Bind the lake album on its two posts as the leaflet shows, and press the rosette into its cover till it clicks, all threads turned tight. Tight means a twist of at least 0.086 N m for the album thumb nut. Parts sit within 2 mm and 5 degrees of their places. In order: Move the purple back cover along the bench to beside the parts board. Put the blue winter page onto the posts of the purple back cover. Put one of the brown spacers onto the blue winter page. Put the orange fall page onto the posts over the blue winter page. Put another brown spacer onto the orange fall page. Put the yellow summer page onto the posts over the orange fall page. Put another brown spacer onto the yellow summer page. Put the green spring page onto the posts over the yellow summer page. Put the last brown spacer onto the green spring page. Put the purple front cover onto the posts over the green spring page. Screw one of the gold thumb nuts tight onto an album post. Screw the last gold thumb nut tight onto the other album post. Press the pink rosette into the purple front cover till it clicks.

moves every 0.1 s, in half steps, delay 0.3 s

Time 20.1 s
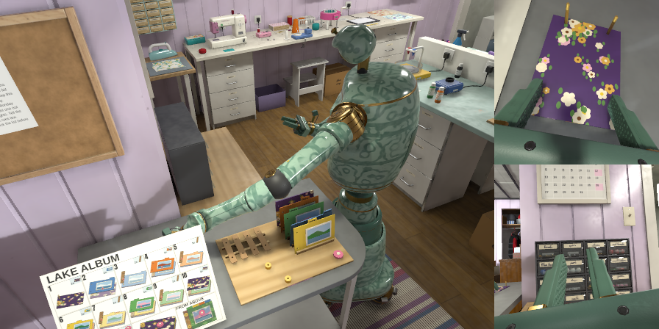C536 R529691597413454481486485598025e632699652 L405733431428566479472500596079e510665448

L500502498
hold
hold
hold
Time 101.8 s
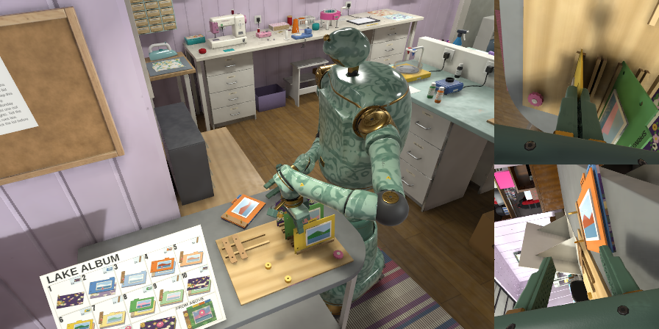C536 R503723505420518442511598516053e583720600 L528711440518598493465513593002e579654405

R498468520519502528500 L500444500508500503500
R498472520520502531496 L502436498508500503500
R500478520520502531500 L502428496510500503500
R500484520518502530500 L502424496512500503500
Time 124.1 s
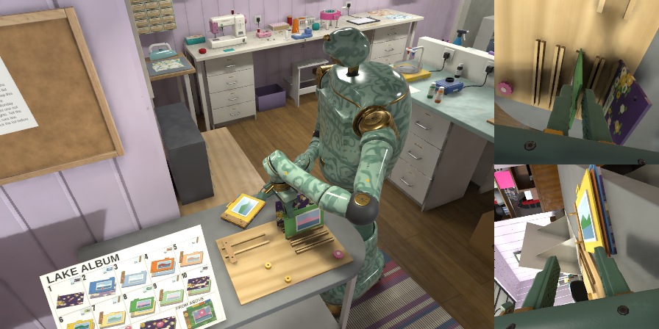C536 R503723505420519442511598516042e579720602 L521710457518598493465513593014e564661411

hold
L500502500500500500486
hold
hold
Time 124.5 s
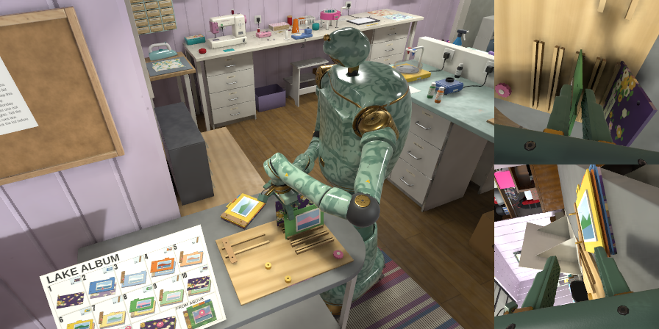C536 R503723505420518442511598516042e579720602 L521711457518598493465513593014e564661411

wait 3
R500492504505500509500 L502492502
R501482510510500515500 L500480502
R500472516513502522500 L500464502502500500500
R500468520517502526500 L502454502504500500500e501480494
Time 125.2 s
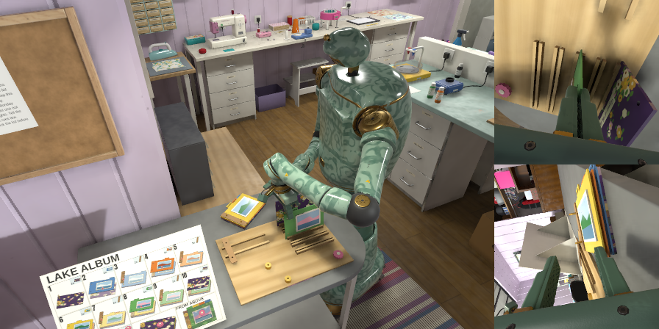C536 R503723505420518442510598517042e579720602 L521711457518598493465513593002e564661411

R500468520519502528500 L502444500508500501500
R498474520518502530497 L500436498510500503500
R498478520518504530497 L500428496510500503500
R500482520520504531500 L502422498512500503500
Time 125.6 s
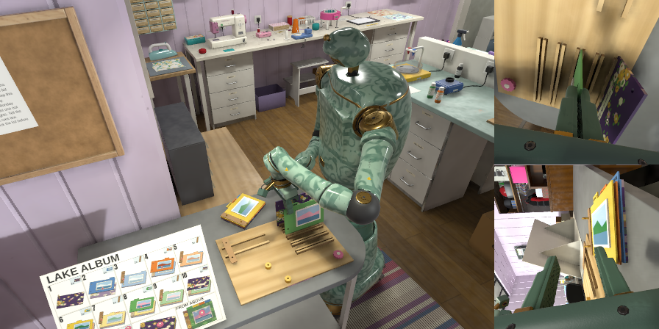C536 R503717509417510445494596527042e578720605 L521702457517598495465511593002e564657410

R502486520520502531500 L500424498512498503500
R502488520518502530500 L498430502512496503500
R500488520518502530500 L491442509510492503500
R500486520518502530497 L484456518509488505500
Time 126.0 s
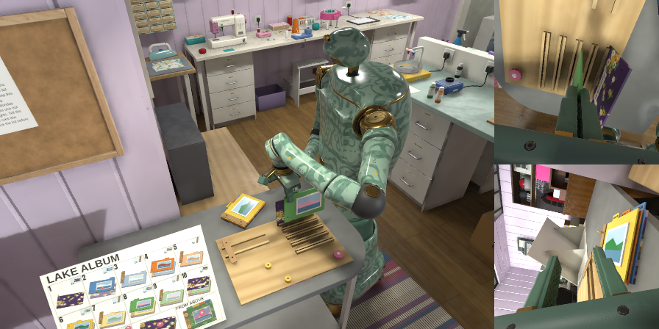C536 R502712513415499447473587541039e577719610 L521686457513599503464502593002e566648408

R500488520520502531500 L474472529505484505500
R500488520520502531500 L469484538503478504500
R500488520518502530500 L464494544503474504500
R502486518518504530496 L460498545503472504500
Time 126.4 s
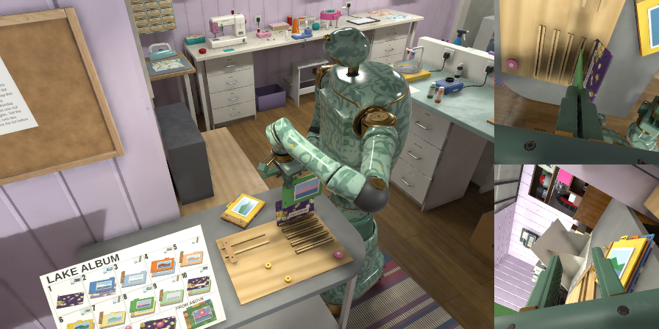C536 R502709518416487447456573553036e574718615 L519674459509599511458494590002e564644408

R502486518518504530500 L460500547503472506500
R502488518518502530500 L460500547501472506500
R502488518518502530500 L460500549501472506500
R502488518519502528497 L460500549503472504500
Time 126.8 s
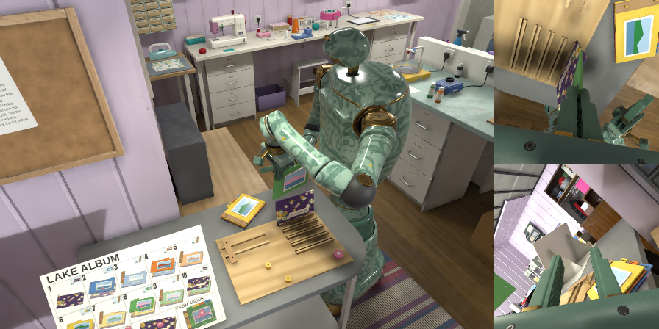C536 R502706522419476446443552563032e570716620 L511673468504599514442491581002e555644413

R502488518521502529500 L460500547503472504500
R504488519520502531500 L460500545501472506500
R504488519518502530500 L460500547501472506500
R502488518518502530500 L460500547503472506500e463502536
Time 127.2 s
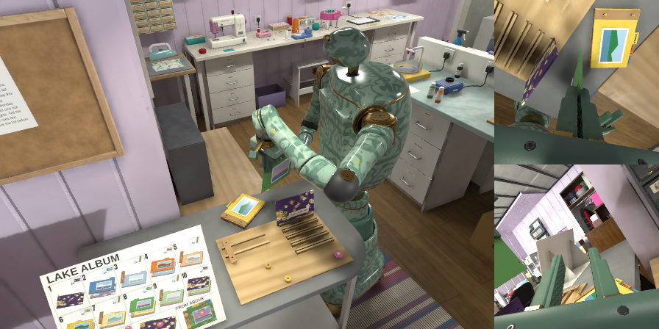C536 R502703526425466443434530570029e566714626 L502672478498599516426487567002e546643419

R502488518518502530500 L462500544503474506500
R502490516519502528497 L465500538501476504500
R502492512515502524500 L472500533501478504500
R503494510512502518500 L476500527501482504500
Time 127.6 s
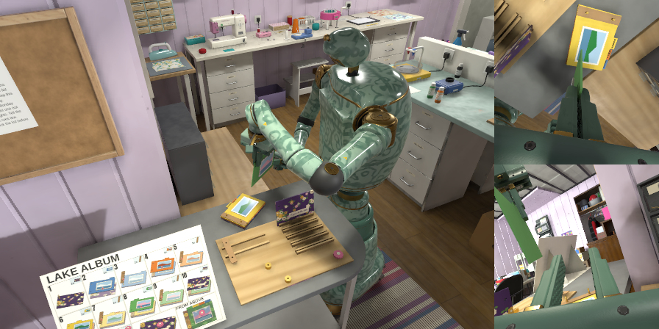C536 R502700530433458439432504573029e561710632 L493672488490598516415484550002e538643426

R501498506507500511500 L486500514
hold
hold
hold
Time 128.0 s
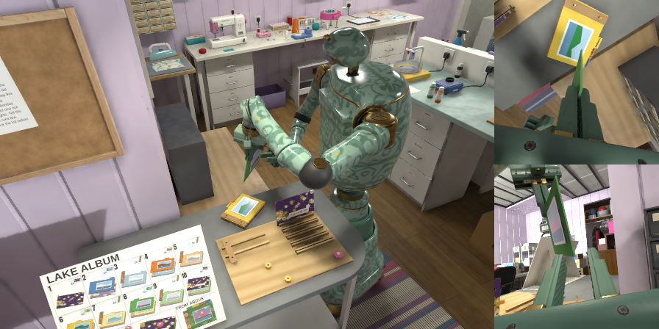C536 R503698533439455435434485573026e559708635 L487671495486598515409481537002e534642431

R502502500 L502502500
hold
L502502500
R502502500
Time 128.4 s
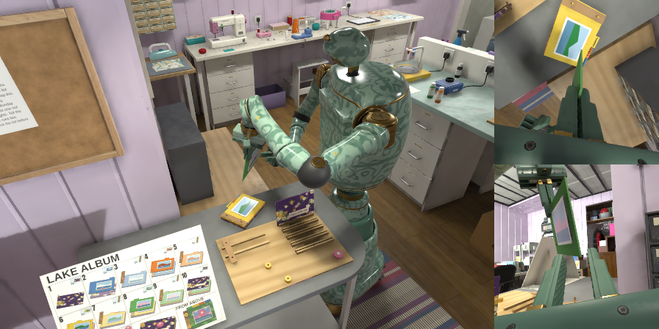C536 R503698533439454435433485573026e558707635 L487672495486598515409481537002e534642431

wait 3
R494500497502490500500
R489498493504476499496
R483496488506466499500
R480494485506460499500
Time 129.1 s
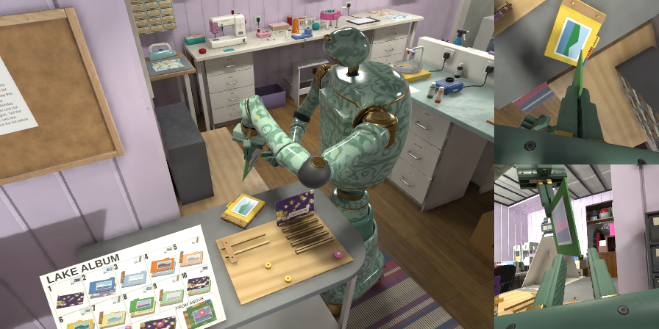C536 R503698532441454433432484571026e557707636 L487672495486598515409481537002e534642431

R478492483508462499500
R480492479508466499493
R485490478506474499500
R487488476504482499500
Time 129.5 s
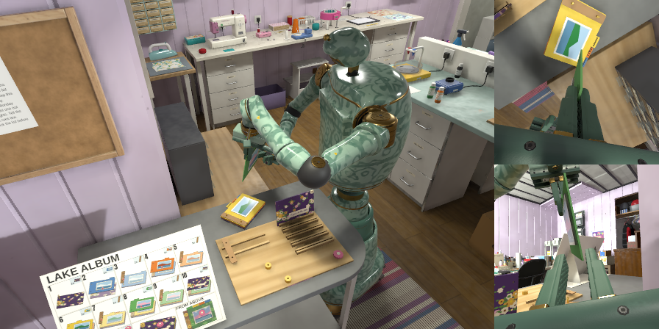C536 R498696529460458418415482550022e543697639 L487672495486598515409481537002e534642431

R491492479
R494494483
R497496492500500500500
R499500496500500500485
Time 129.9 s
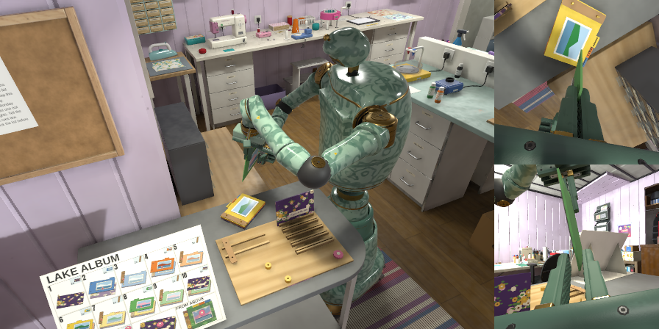C536 R495694525472461412409482537015e535692637 L487672495486598515409481537002e534642431

hold
L502502500
hold
hold
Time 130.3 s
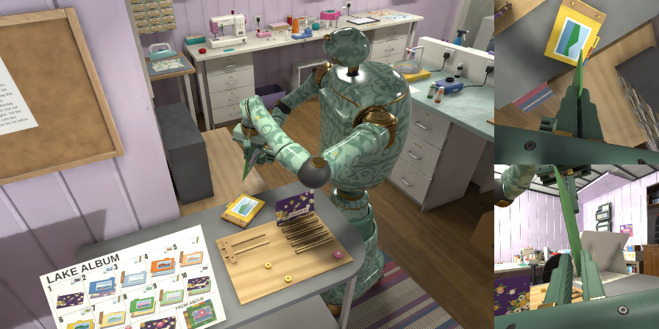C536 R495693523472461412409482537002e534692636 L487672495486598515409481537002e534642431

hold
L502502500500500500514
hold
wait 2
L500494498
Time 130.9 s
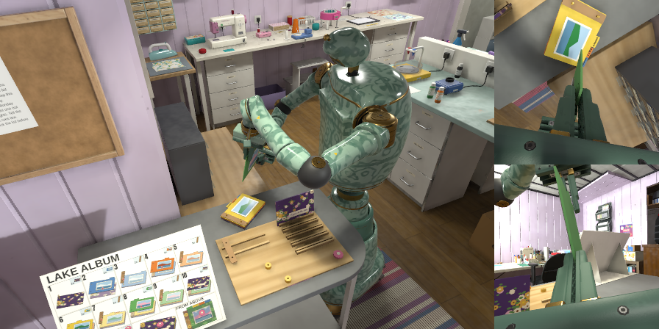C536 R495693523472461412409482537001e534692636 L487672495485598515409481537016e534642431

L502482496
R503502504 L505472495500498500507
R505506511 L505468491
R506508513499500496500 L502476484500496498509
R507510511496502487500 L497490475498492498500
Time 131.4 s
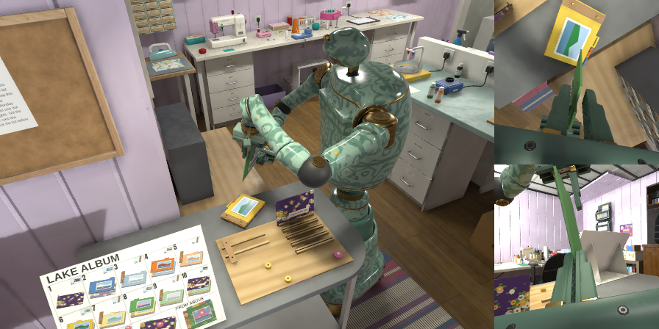C536 R495693523472461412409482537001e534692636 L487670494486598515409481537016e534641431

R506508503491504477500 L492510467499488496500
R505506491486504468500 L485528458499484496500
R502504480481506459500 L480548449497480496500
R501504474480508453500 L477562443497476494500
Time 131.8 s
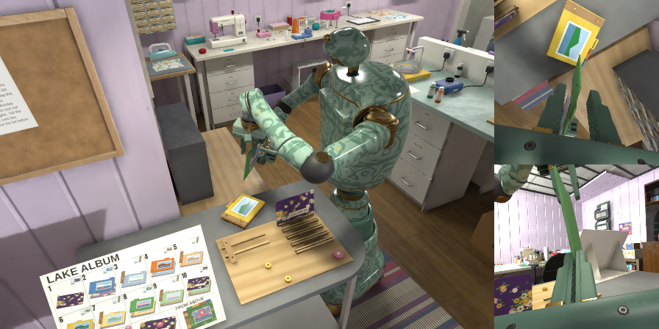C536 R496695526469462413409486538001e536693638 L487665491486598515408482534026e536637429

R501508472480508451500 L475570441497474494503
R503512474480508451500e545546463 L473572440497474496500
R503516476480510449500e547544461 L473572440497476496500
R501522478480510449500e552542458 L473572440497476494500
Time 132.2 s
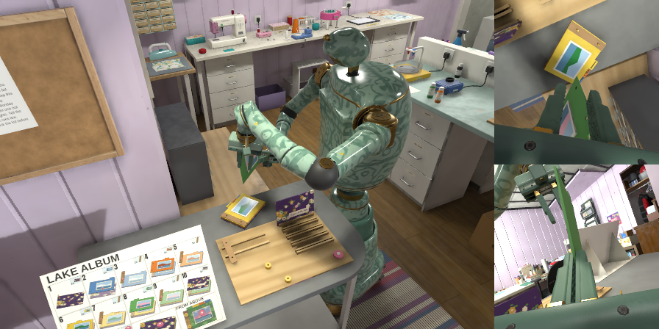C536 R496695522455463419411518542001e542700634 L483673481488599511403486520026e539641426

R500528480478508451500 L473572438497474494500
R502530480478508451500 L473570440495474495500
R502530480480508451500 L475570441495474495500
R504532480480508449500 L475572441497476496503
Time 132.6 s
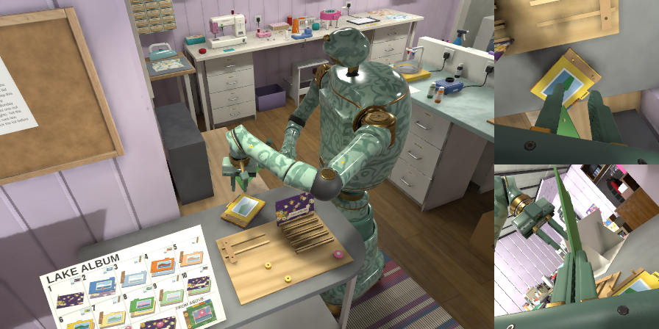C536 R496699516435474429431559541001e555712623 L477691466492599507400492500029e541650424

R504536480480510449500 L473572442497476496500
R504538480480510451500 L472570446497476496500
R504544480480508451500 L476566451497478496500
R506548481480508451500 L481562459496482498500
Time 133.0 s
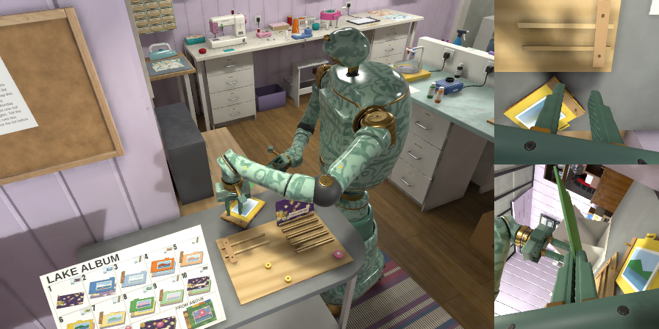C536 R497705512424490436460585534001e565717614 L471706453496600503402497481032e541656426

R508548483483506458500 L486554470496488498500
R508542487486506466500 L490546481498492500500
R505530493489504474500e506502485 L495532491
L498514498500498502500
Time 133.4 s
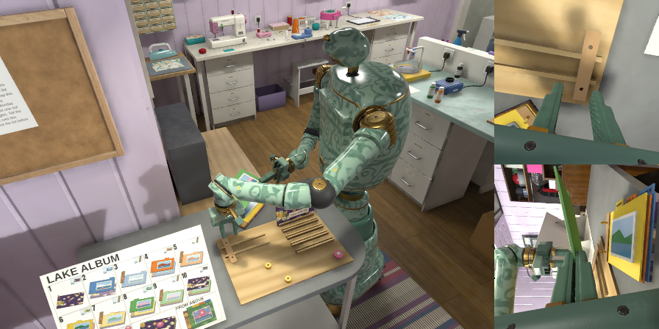C536 R498714507420510440496597522001e571719605 L467719443500600501406500467032e538661431

R502504498
R502502500
hold
hold
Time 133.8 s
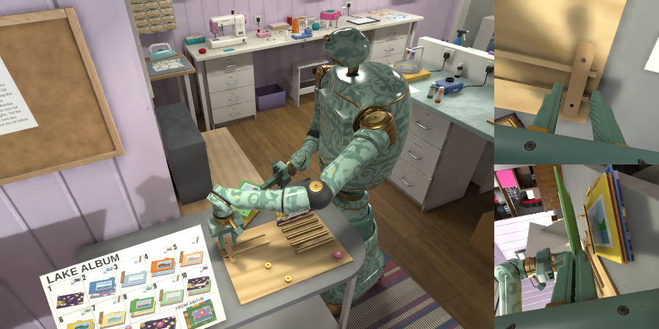C536 R499719506421518441511598516001e572719603 L466725441500600500407500464032e538663432

hold
L500500500
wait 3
L500514500
L500526500498500498500
L500532502
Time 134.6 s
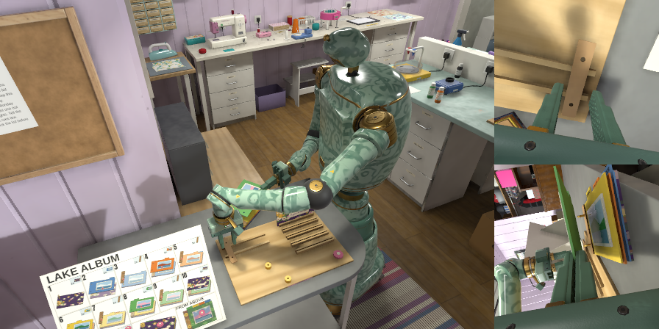C536 R499719506421518441511598516001e572719604 L466724441500600500407500464032e538663432

L500532502
L500528500
L500520500
L500512502
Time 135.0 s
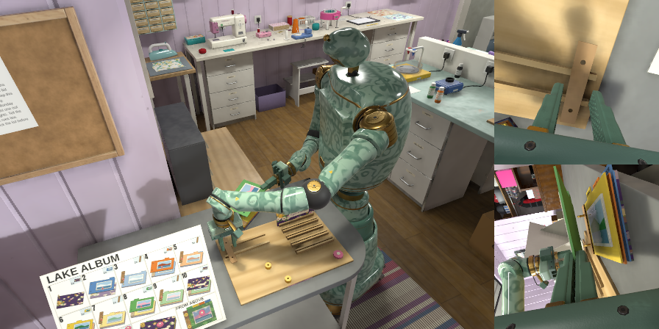C536 R499719506421518441511598516001e572719604 L466729441501600500407501464032e537666434

L500508500
hold
hold
L502502500500500500468
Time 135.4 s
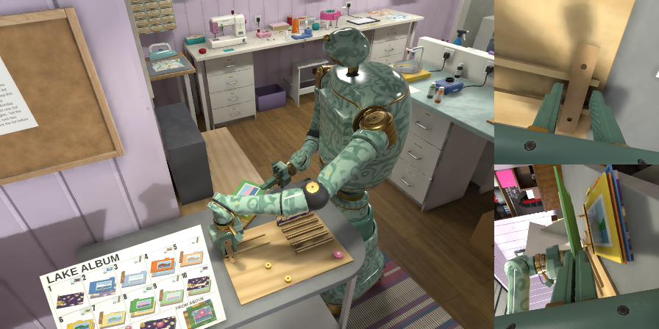C536 R499719506421518441511598516001e572719604 L466733441501600500407501464032e536667435

hold
hold
hold
L500500502
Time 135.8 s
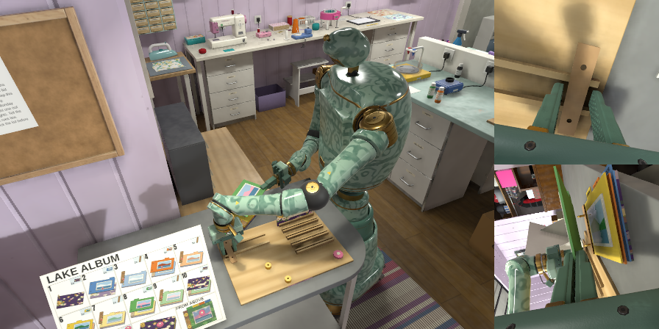C536 R499719506421518441511598516001e572719604 L466733441501600500407501464021e536667435

hold
hold
hold
L500486502
L501468508500496500500
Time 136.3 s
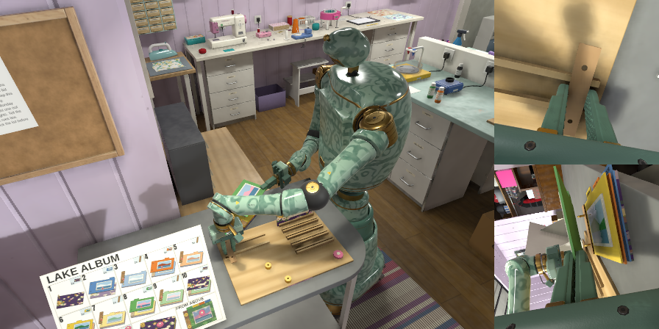C536 R499719506421518441511598516001e572719604 L466733441501600500407501464021e536667435

L499456522500484500500
L499454538500474500500
L497462556500462500500
L498472568500454500500
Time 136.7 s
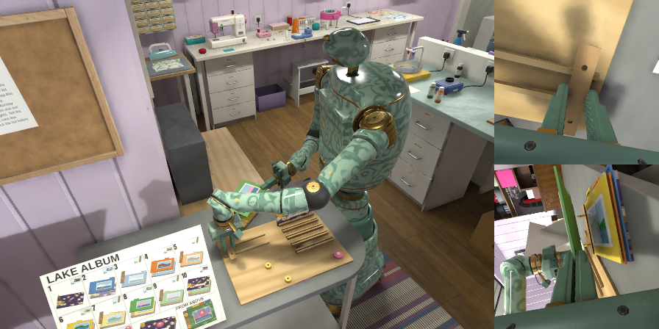C536 R499719505421518441511598516001e572719604 L465727443500600500408500460021e536665434

L497486576500450500500
L496498578502450500500
L498508568502456500500
L497512554500466500500
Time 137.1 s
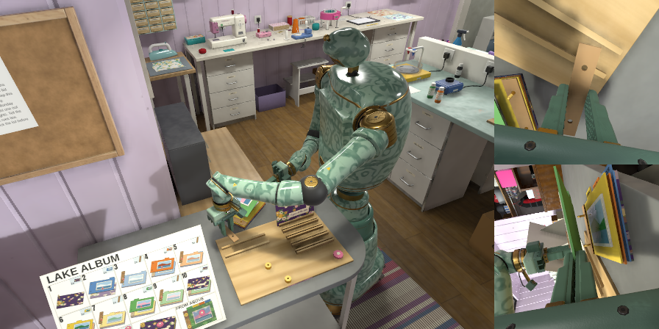C536 R499719506421518441511598516001e572719604 L464721457500600499426499433021e534662436

L498510530500482500500
L499504510
hold
hold
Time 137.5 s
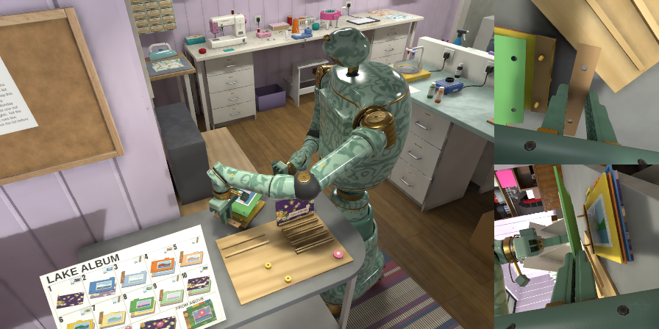C536 R499719506421518441511598516001e572719604 L464722468500600500445500417021e530662441

R497502494
R494504487
R490506481500502500500
R491508479
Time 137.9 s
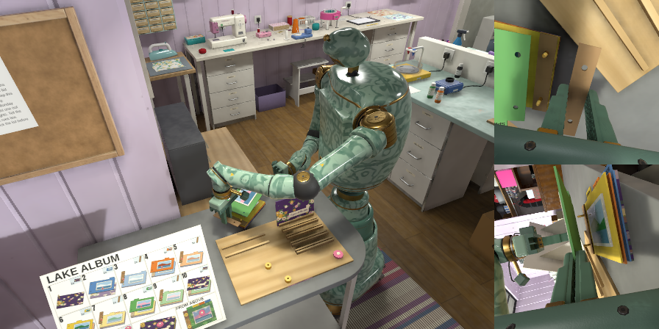C536 R499719505421518441511598516001e572719603 L463722468500600500445500417021e530662441

R490506481
R492506485
R495506491
R500504498
